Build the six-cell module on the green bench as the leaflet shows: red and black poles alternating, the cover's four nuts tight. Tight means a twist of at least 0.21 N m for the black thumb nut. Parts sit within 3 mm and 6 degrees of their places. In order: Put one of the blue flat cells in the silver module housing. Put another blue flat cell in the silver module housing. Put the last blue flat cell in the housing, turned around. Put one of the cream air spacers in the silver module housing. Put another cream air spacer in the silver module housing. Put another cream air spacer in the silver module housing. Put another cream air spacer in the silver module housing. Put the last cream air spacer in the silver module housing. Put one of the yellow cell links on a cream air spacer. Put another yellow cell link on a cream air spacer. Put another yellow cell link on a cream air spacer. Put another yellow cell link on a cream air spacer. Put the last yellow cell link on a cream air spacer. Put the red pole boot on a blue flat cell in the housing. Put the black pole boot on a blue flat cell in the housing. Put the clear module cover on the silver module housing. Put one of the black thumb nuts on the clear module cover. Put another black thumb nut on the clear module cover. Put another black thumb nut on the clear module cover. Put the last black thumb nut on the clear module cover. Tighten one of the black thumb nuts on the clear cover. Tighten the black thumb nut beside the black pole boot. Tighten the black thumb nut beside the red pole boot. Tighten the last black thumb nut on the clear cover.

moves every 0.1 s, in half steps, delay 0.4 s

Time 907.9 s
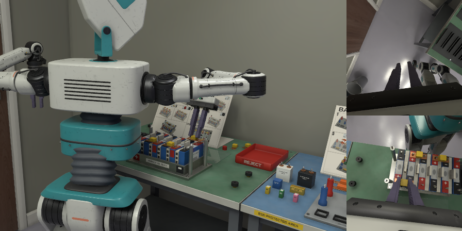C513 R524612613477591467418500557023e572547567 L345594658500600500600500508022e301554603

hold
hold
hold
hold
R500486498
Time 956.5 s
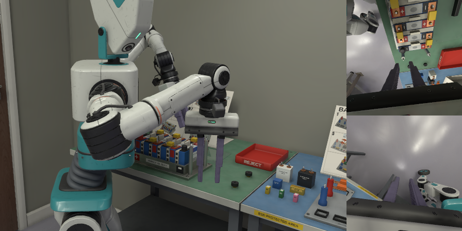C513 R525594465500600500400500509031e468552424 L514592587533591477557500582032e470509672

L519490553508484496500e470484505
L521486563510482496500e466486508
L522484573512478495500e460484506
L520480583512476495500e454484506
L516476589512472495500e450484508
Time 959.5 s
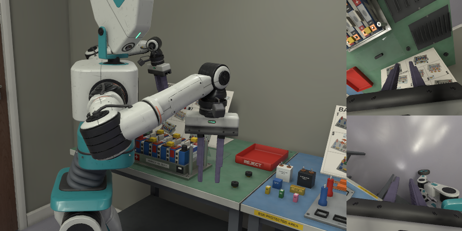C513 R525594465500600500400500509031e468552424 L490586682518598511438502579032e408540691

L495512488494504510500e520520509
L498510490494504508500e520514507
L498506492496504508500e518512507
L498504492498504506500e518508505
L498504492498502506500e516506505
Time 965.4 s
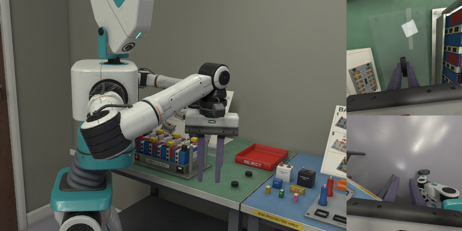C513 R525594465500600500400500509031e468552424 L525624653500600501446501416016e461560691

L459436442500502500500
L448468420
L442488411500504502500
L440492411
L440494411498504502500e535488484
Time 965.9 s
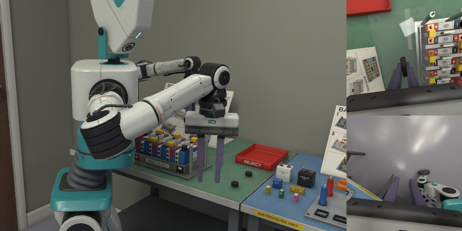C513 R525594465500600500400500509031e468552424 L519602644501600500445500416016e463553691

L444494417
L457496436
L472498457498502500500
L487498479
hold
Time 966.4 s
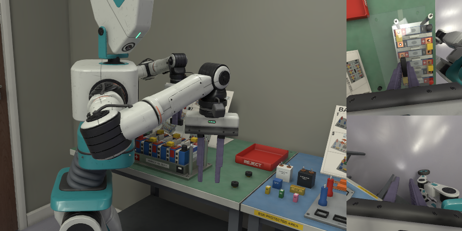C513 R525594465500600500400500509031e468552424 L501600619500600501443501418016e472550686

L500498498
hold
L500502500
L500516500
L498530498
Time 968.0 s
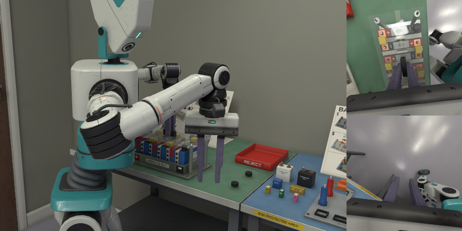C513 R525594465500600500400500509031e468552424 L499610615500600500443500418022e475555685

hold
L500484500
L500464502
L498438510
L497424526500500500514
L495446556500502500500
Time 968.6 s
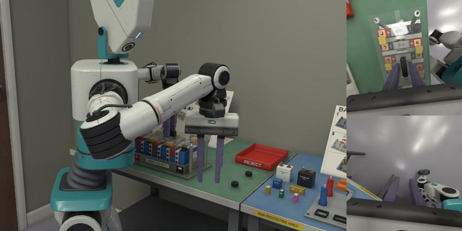C513 R525594465500600500400500509031e468552424 L499609615500600500443500418030e475554685

L492482584500504502500
L491516597
L493538596502502500500
L493546594502504500500
L493546594
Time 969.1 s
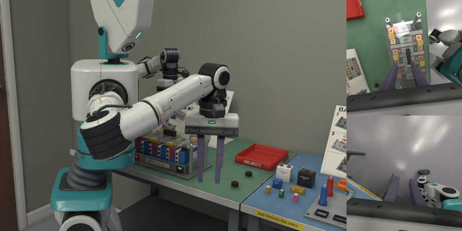C513 R525594465500600500400500509031e468552423 L497595629500600499441499419044e464550690

L493546594502504500500
L492548592
L492550592502502500500
L492552592500504498500
L492554590
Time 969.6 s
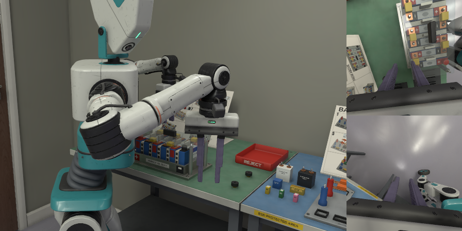C513 R525594465500600500400500509031e468552423 L495607653500600500439499421044e436553696

L492552590502502500500
L492550588502504500500
L492548582
L495536562
L498522538
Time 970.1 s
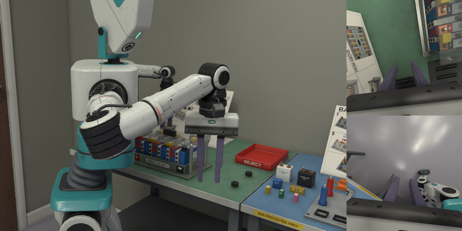C513 R525594465500600500400500509031e468552424 L493621678500600499437499422044e420551695

L499510518
hold
hold
hold
hold
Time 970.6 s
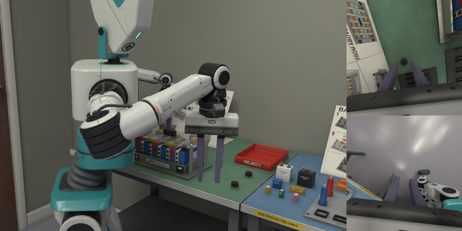C513 R525594465500600500400500509031e468552424 L492630693500600500436500423044e418550695

hold
L500500498500502500500
hold
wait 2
L500508498
L500520498
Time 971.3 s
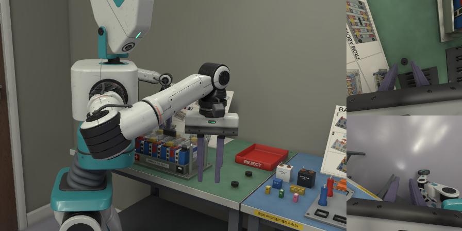C513 R525594465500600500400500509031e468552424 L492630693500600500435500424044e418550695

L500534498
L500544500
L500540500
L500530500
L500520500
L500512500
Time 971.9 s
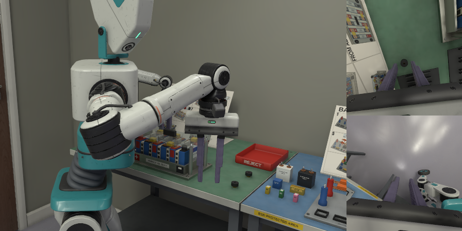C513 R525594465500600500400500509031e468552424 L492636692500600500435500424044e419551695

hold
hold
L500500500500498500460
L500500500500498500460
L500500500500500500460
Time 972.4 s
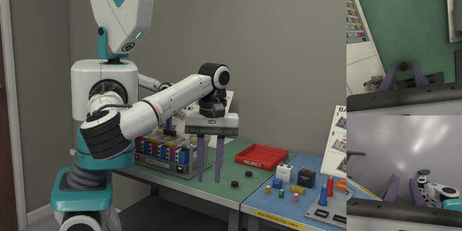C513 R525594465500600500400500509031e468552424 L492642692500600500435500424044e420552695

L500500500500502500460
hold
hold
hold
hold
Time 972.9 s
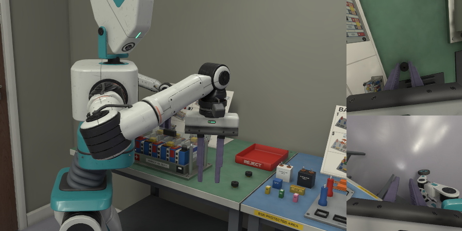C513 R525594465500600500400500509031e468552424 L492642692500600500435500424027e420552695

L500484500
L504466496
L513450475500498500500
L524442451
L537446432500498500500
L542458418
L546464414500498500500
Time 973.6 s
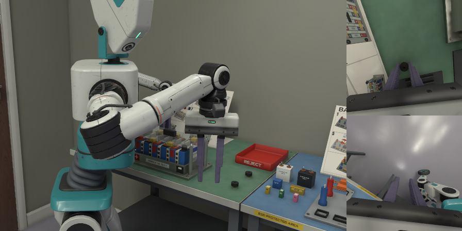C513 R525594465500600500400500509031e468552424 L493635690500600500436500423027e420551695

L546466414500496500500
L546464412
L544464412498498502500
L544464414498498500500e589512486
L544466414500496500500e593504480
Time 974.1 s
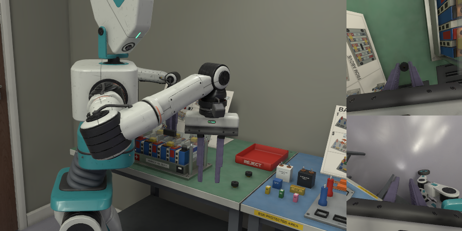C513 R525594465500600500400500509031e468552424 L503624671500600501437501422027e435556696

L544464414
L546464414500498500500
L546466414
L546468412498498500500e586482454
L546470410e580466450
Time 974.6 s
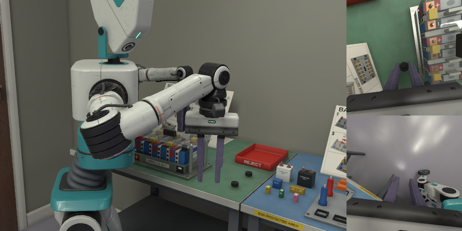C513 R525594465500600500400500509031e468552424 L517613644500600501440500420027e461559691

L546470412500498498500e576454446
L546472414500496498500e567458441
L542474420
L531480438
L518488463498498498500e525482469
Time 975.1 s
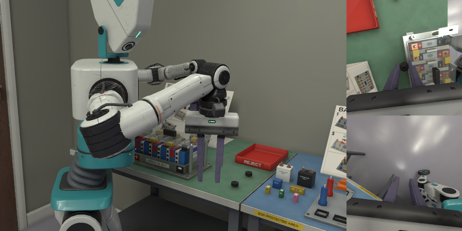C513 R525594465500600500400500509031e468551423 L528605622499600500441500419027e485552677

L509494484e508486490
hold
hold
hold
hold
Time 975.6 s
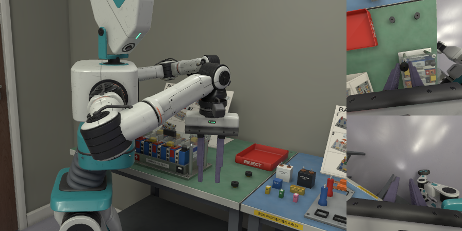C513 R525594465500600500400500509031e468552424 L537599606500600500443500418027e495547666

hold
hold
L498502502
hold
L500500500
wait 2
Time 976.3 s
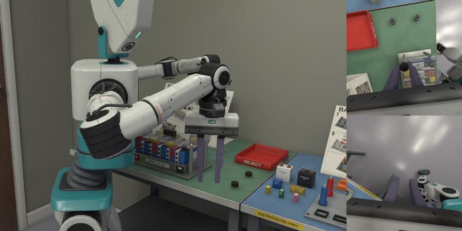C513 R525594465500600500400500509031e468552424 L537599606500600500443500418027e495547667

L500514500
L500528500
L500530500
L500524500
L500522500
L500518500
L500514500
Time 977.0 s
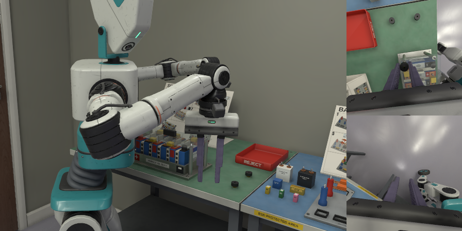C513 R525594465500600500400500509031e468552424 L537603606500600500443500418027e495549667

L500510500500500500511
L500512500
hold
hold
hold
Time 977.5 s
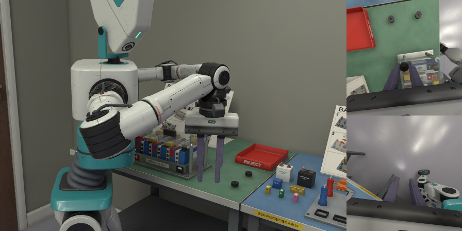C513 R525594465500600500400500509031e468552424 L537608606500600500443500418027e495551667

hold
hold
L500484500
L502464498
L507442486
L515432471e520448465
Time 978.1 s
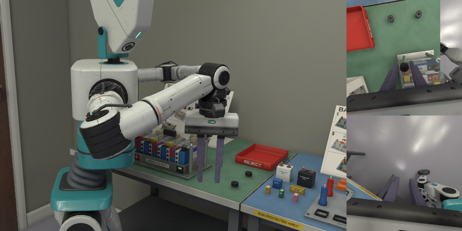C513 R525594465500600500400500509031e468552423 L537609606500600500443500418038e495551667

L527456447502498500500e531448444
L541492428502498500506e541474428
L542534424500498500500
L539562430
L537572434498498498500
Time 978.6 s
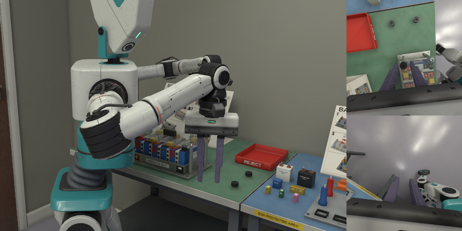C513 R525594465500600500400500509031e468552424 L539596601500600500443500418038e499542660

L537572436498496498500
L537574436
L537574434
L535574436500498498500
L533568440
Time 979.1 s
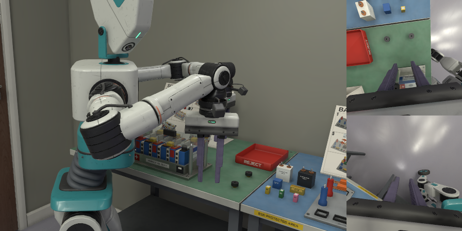C513 R525594465500600500400500509031e468552424 L550608581499600500445500416044e508547641

L524552455
L517532473
L507516488
hold
hold
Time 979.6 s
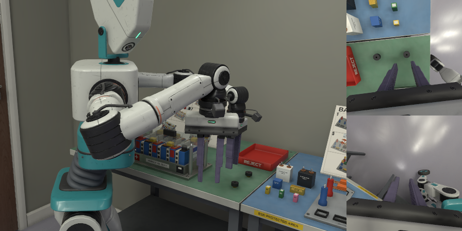C513 R525594465500600500400500509031e468552424 L559627564499600501447500415044e511557620

L502500502
hold
L500502500500498500500
L500508498
L500518498
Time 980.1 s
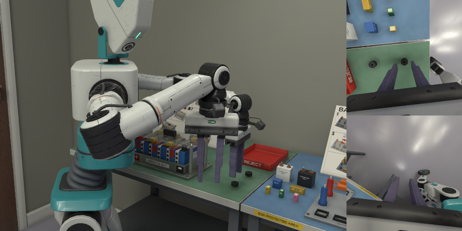C513 R525594465500600500400500509031e468552424 L561630562500600500447500415044e511558618

L500534498
L500546500
L500542500
L500530500
L500518500
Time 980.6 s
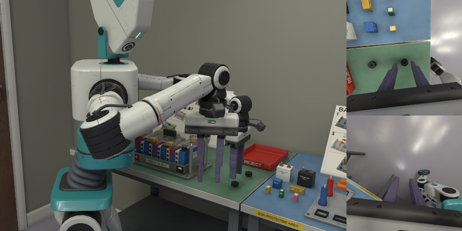C513 R525594465500600500400500509031e468552424 L561633562500600500447500415044e511560617

L500510500
hold
L500502500
L500500500500500500460
L500500500500500500460
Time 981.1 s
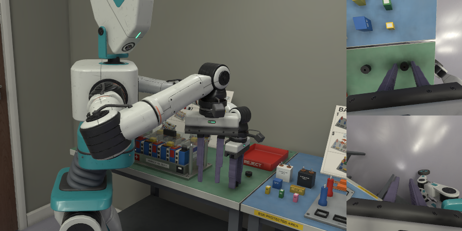C513 R525594465500600500400500509031e468552424 L561642562500600500447500415044e511564616

L500500500500500500460
hold
L500500500500500500462
hold
hold
hold
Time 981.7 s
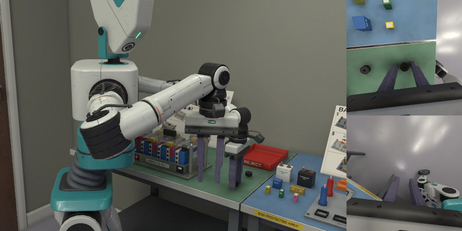C513 R525594465500600500400500509031e468552424 L561642562500600500447500415028e511564616

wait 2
L500484500
L494466502
L477446511
L457432522500502500500
L441426531
L434428533500502502500
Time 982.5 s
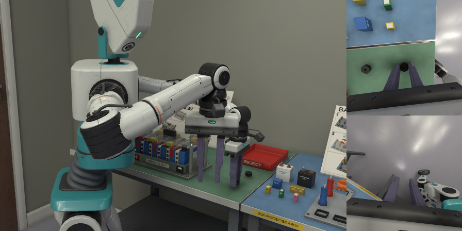C513 R525594465500600500400500509031e468552424 L560639562500600500447500415026e511562618

L432428533500504504500
L430428533
L430430535500502502500
L430432535500502502500
L426442538500502504500
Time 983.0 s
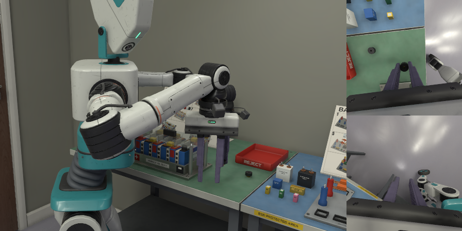C513 R525594465500600500400500509031e468552423 L545619569501600500445500416026e510552636

L424454538502504504500
L439468529
L461482518
L482492509
hold
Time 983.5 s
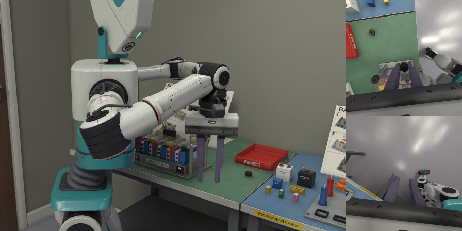C513 R525594465500600500400500509031e468552423 L525602579501600500443500418026e504543651

hold
hold
L500514500
L500528500
L500530500
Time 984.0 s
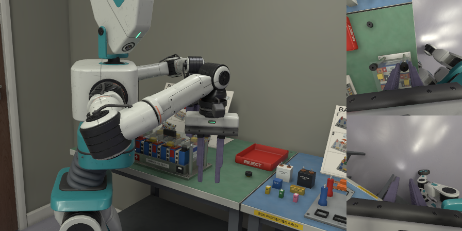C513 R525594465500600500400500509031e468552424 L520600582500600500443500418026e502542654

L500526500
L500522500
L500518500
L502512500
L500508500498500500512
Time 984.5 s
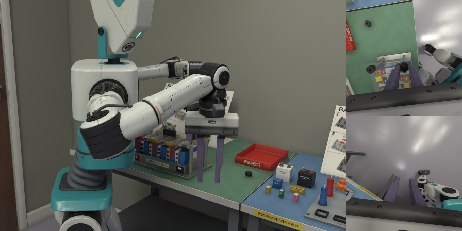C513 R525594465500600500400500509031e468552424 L520606582500600500443500418026e503545654

L500506500
hold
hold
L500502500500500500500
hold
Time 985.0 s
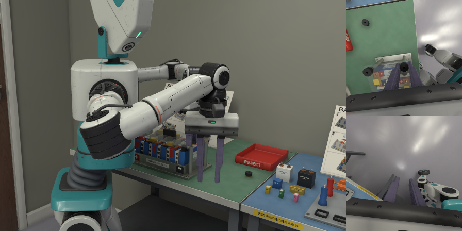C513 R525594465500600500400500509031e468552424 L520609582500600500443500418025e502547655

hold
hold
L502482500
L500462502
L495440514500502500500
L490428535500504500506
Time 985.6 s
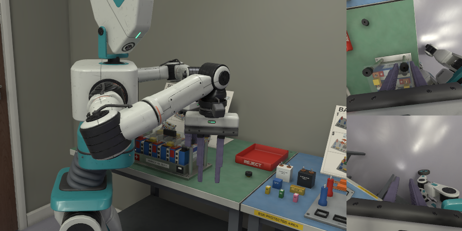C513 R525594465500600500400500509031e468552424 L520609582500600500443500418038e503547655

L481446565500506500500
L472476589500508500500
L469494602500508500500
L469500604502508502500
L469502604502510502500
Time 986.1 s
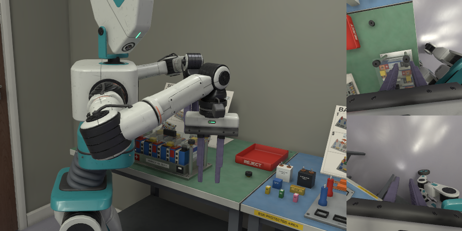C513 R525594465500600500400500509031e468552423 L518595590500600500441500420038e498541662

L469502602502510502500e411510570
L469500604502510502500
L469500604502510502500
L469502604500508502500
L469502604500508500500
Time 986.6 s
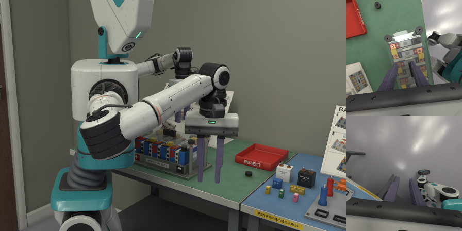C513 R525594465500600500400500509031e468552423 L509594618501600499434500425044e476544684

L469500602502508500500
L471500602502510500500
L471500602502510502500
L469500604502510502500
L471500604502508500500
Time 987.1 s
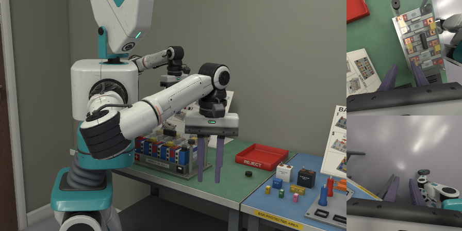C513 R525594465500600500400500509031e468552424 L501594647501600499428500431044e447549695

L469500602502508500500
L469500602502510500500
L471502604502510500500
L471502604502510500500e464506494
L469500602502510500500e474506495
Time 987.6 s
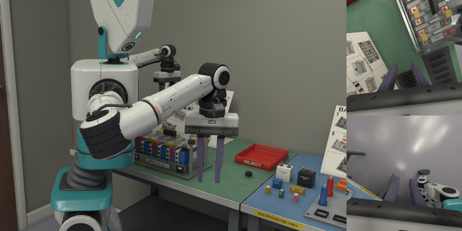C513 R525594465500600500400500509031e468552423 L492594675500600499422500438044e424550696

L469500602502508500500e478504497
L471500604502508500500e488500497
L471500604502510500500e498500500
L471502602502510502500
L473500601502510500500
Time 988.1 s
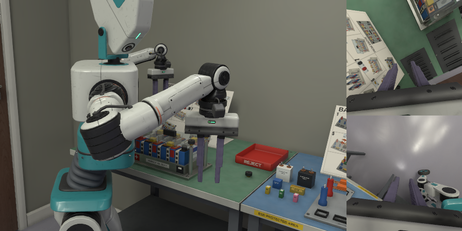C513 R525594465500600500400500509031e468552424 L483594707500600499416500446044e413551694

L473500603504510500500
L473502603504510500500
L475510599502510500500
L478536589502508500500
L481562573504506500500
